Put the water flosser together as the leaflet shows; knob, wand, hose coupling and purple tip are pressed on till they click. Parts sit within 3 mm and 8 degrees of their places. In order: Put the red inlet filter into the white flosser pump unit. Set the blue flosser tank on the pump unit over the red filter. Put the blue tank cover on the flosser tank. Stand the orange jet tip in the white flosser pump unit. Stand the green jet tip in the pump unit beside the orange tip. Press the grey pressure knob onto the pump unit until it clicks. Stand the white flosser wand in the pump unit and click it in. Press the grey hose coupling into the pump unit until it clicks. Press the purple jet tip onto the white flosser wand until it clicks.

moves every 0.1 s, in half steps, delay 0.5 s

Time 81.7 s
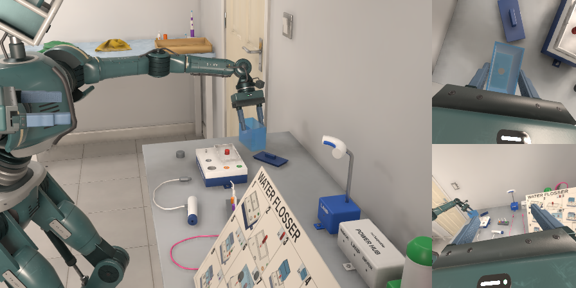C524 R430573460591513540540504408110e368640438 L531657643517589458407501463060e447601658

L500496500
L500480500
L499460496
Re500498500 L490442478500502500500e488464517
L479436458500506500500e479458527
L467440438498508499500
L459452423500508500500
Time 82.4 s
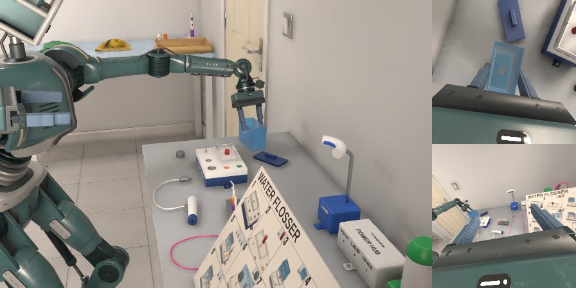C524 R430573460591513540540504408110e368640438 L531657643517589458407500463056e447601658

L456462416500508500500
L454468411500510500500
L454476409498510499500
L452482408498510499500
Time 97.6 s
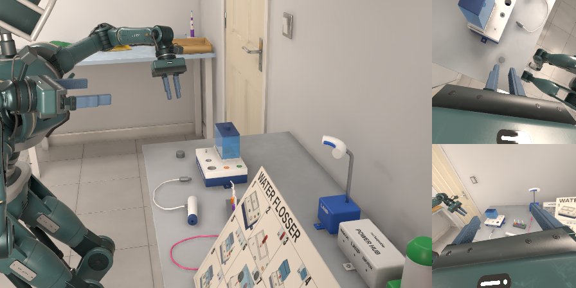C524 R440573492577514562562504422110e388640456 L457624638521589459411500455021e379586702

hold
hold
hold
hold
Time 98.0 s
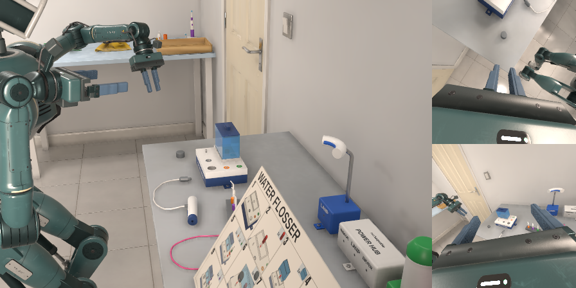C524 R442573505570513570571504429110e393640462 L443624652525589461416500445021e363586707

hold
E488500
E462500
E427501
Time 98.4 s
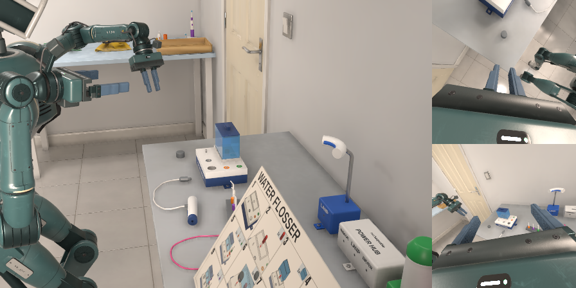C524 R442573505570513570570504429110e393640462 L443624652525589462416500445021e363586707

E397501
E380501
E383500
E405500
E440500
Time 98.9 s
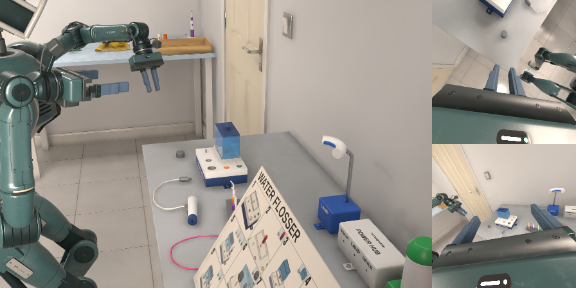C524 R442573505570513570571504429110e393640462 L443624652525589462416500445021e363586707

hold
hold
hold
hold
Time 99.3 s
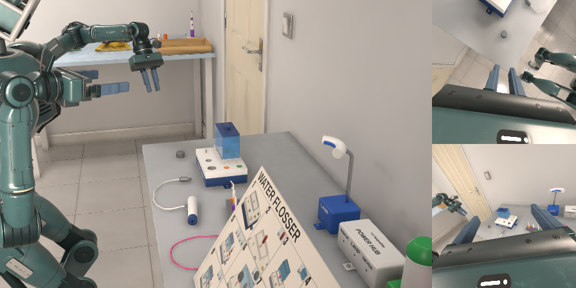C524 R442573505570513570571504429110e393640462 L443624652525589462416500445021e363586707

hold
hold
R518516507498498502460
R537534516496496504460
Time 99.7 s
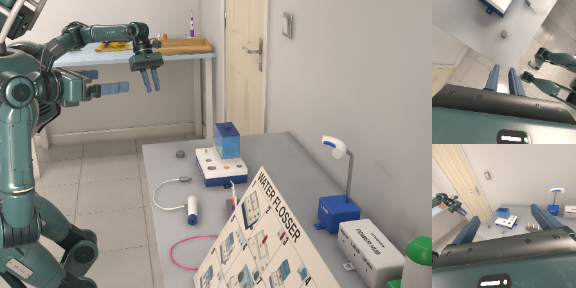C524 R442573505570513570571504429110e393640462 L443624652525589462416500445021e363586707

R553556523489492511460
R559568525481490517460
R561572527475486519460
R561574525473484521460
R561572525473484521460
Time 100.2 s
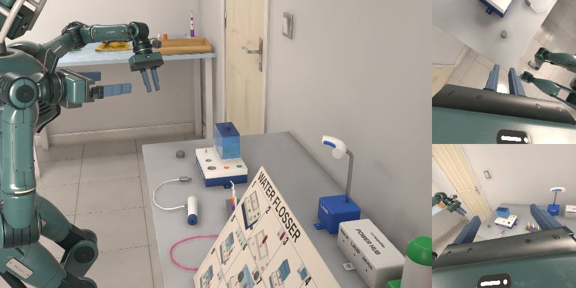C524 R445576506569515571571504430103e393641463 L443624652525589462416500445021e363586707

R563566525473484519462
R565564525471484517500e529434479
R567564523471486517500e542436490
R569562521471486517500e559450509
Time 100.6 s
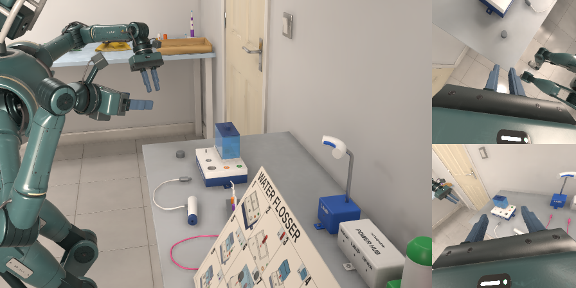C524 R459592512558536573578503437063e392638460 L443624652525589462416500445021e363586707

R569560519471486515500e576472534
R569558521469486514500e585490554
R569558523469486514500
R571560522469484514500
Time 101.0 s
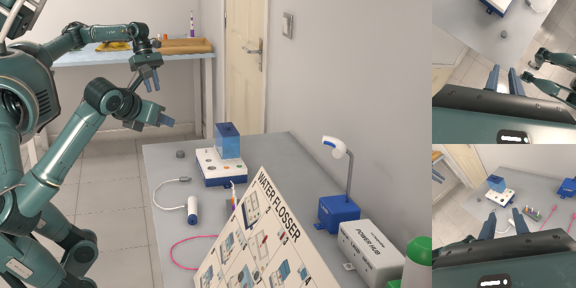C524 R470605517544556570584503445031e396628457 L443624652525589462416500445021e363586707

R571560522469484514500
R567562521469486512500
R565564521466486510500
R561570521468488508500
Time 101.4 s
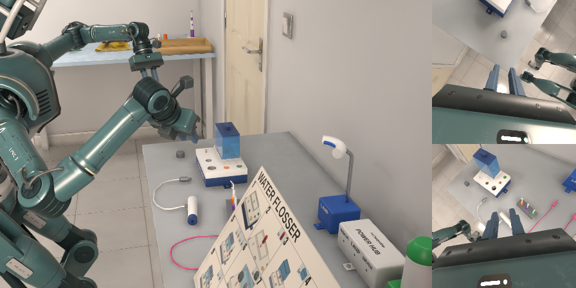C524 R485618521529575559589502454025e410621463 L443624652525589462416500445021e363586707

R555572523472488507500
R539562518484492503500
R523546513492498500500
R508524506
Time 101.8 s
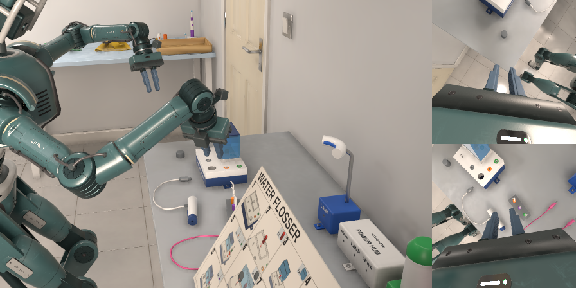C524 R499632525515589543593501464025e427618478 L443624652525589462416500445021e363586707

R502508504
hold
hold
R502518504
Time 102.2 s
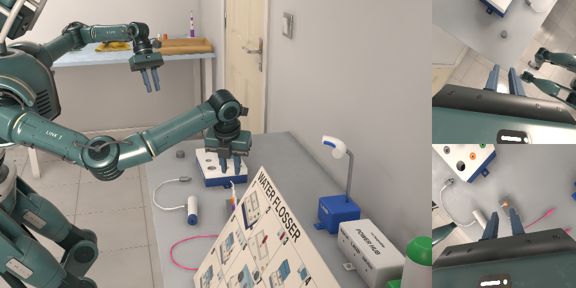C524 R509646529508595529596500471025e435615492 L443624652525589462416500445021e363586707

R502540508
R503554512
R503556512498500502500
R502558510
R502554510
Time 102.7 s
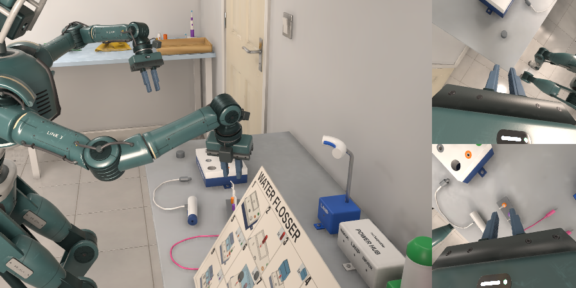C524 R509648530509596528596500471025e436616493 L443624652525589462416500445021e363586707

R502542508
R502528506
R502514504
hold
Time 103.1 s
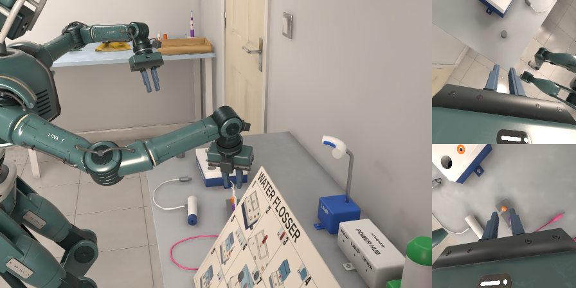C524 R510660532508596527596501471025e435620495 L443624652525589462416500445021e363586707

hold
R500500500500500500496
hold
R500500500500500500496
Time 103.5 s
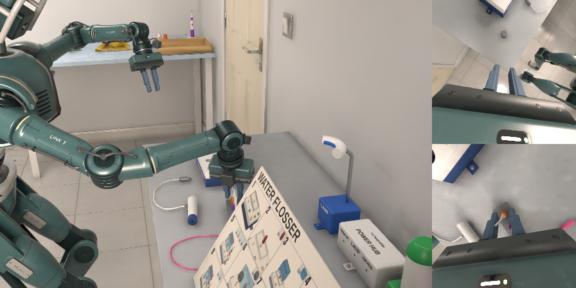C524 R510667533508596527596501471025e435623497 L443624652525589462416500445021e363586707

hold
R500498500500500500496
hold
R500500500500500500496
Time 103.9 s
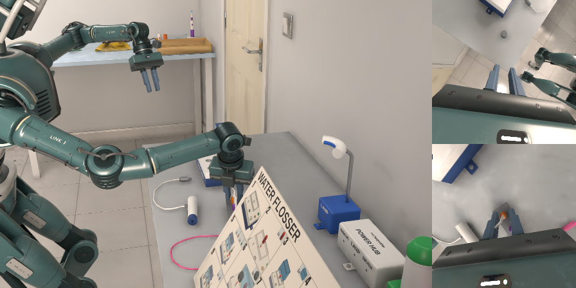C524 R510668533508596527596501471021e435623497 L443624652525589462416500445021e363586707

hold
R500498500500500500497
R500480500500500500497
R498460502500500500505
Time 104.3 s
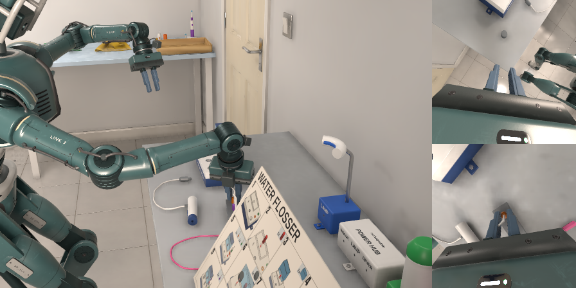C524 R510668534508596527596501471014e435623497 L443624652525589462416500445021e363586707

R497448518500498500500
R496448542500496500500
R494454572500492500500e516486539
R491460595500488500500e517490555
R489468607502486500500
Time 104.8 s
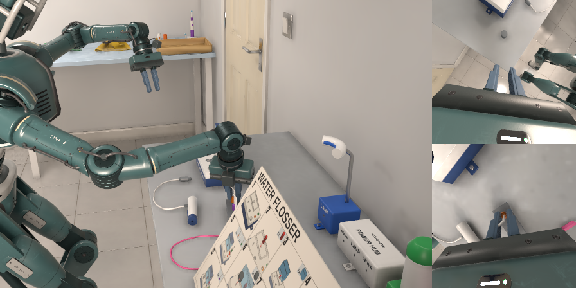C524 R511666534508596527596501471013e435622497 L443624652525589462416500445021e363586707

R489476609502488500500
R489490605502488500500
R491502597500490498500
R495516564500494498500
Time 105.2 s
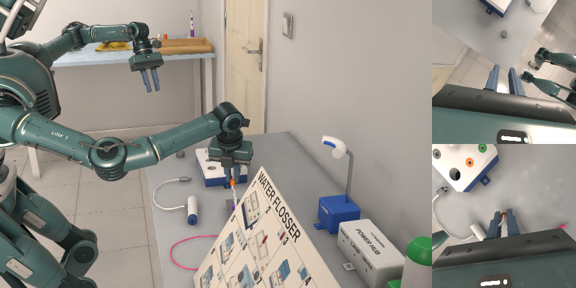C524 R510656542507596527596500474013e437618500 L443624652525589462416500445021e363586707

R498524534
R499520510
hold
hold
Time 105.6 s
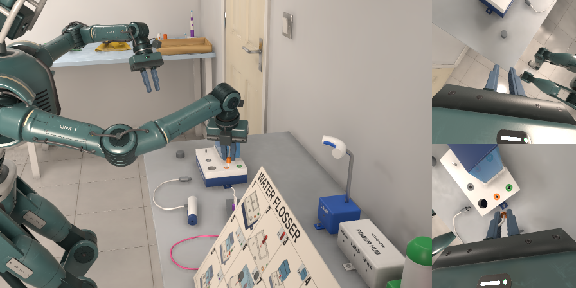C524 R507651567504596529599501484013e441615517 L443624652525589462416500445021e363586707

hold
hold
hold
R502498498
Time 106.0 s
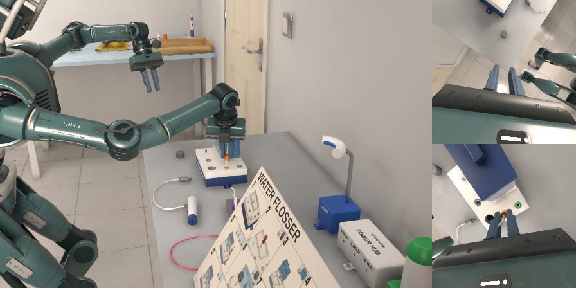C524 R507654574504596529599500486013e441616520 L443624652525589462416500445021e363586707

hold
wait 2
R500502500500500498500
R500506498502500494500
R498510498502500492500
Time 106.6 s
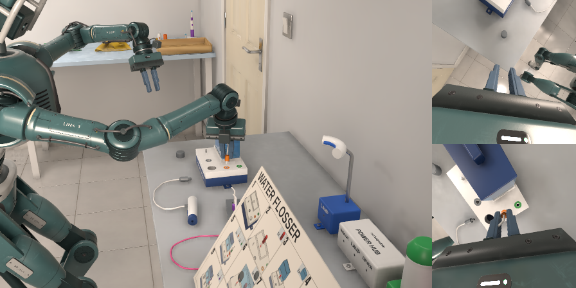C524 R507654574504596529599500486013e441616520 L443624652525589462416500445021e363586707

R496510498502500492500
R496510498500500494500
R498512500
R500514500
R500512500
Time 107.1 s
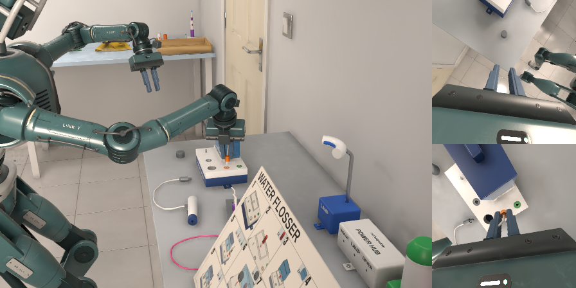C524 R507655573507595529599497486013e441617519 L443624652525589462416500445021e363586707

R500510500
R500512500
R500512500
R500512500
